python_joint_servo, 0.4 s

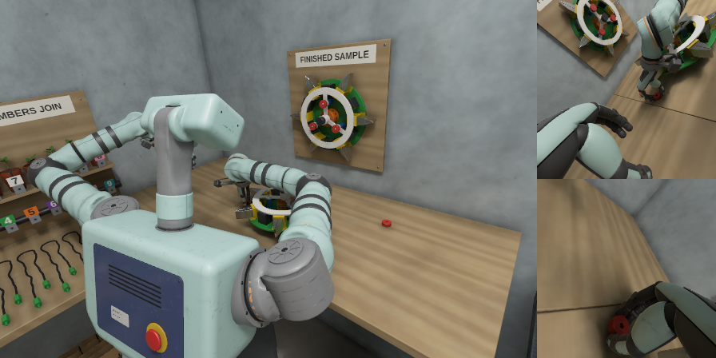R joints 109 12 -71 72 81 -87 87, 565 187 864, 0 0 -100, 90 43 0, 21, tips 13 21 105, 21 54 106, 5 55 105. L joints 115 117 -77 113 143 -79 11, 468 368 1019, -1 -1 -100, -82 57 0, 49, tips 13 -9 104, 20 -70 105, 5 -70 105. Torso joints 118. Base. Camera -178 -394 1363, 77 49 -41, 49 -87 -11
right.servo_j([1.905, 0.207, -1.233, 1.263, 1.420, -1.517, 1.517])
right.gripper.move(0.021)
right.move_thumb(0.013, 0.021, 0.105)
right.move_index(0.021, 0.054, 0.106)
right.move_middle(0.005, 0.055, 0.105)
left.servo_j([1.999, 2.033, -1.349, 1.971, 2.489, -1.376, 0.190])
left.gripper.move(0.049)
left.move_thumb(0.013, -0.009, 0.104)
left.move_index(0.020, -0.070, 0.105)
left.move_middle(0.005, -0.070, 0.105)
torso.move(0.118)
base.move(0.000, 0.000, 0.000)

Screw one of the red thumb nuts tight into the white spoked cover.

right.gripper.move(0.005)
right.move_thumb(0.013, 0.030, 0.102)
right.move_index(0.019, 0.047, 0.104)
right.move_middle(0.005, 0.052, 0.104)
left.gripper.move(0.048)
left.move_thumb(0.013, -0.009, 0.105)
